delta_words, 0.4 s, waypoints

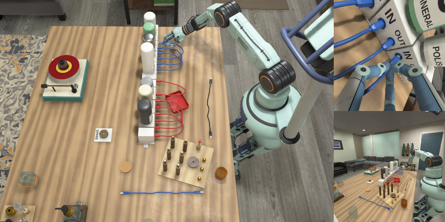R -16 1421 1317, -78 63 -2, -35 -40 85, 0, tips 0 -6 145, 3 4 142, -8 6 145. Base. Camera 1469, 0 87 50, 100 0 0

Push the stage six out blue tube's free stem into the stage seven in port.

R left 16 tipaway 0t500512493i495495496m517488486 B500500500
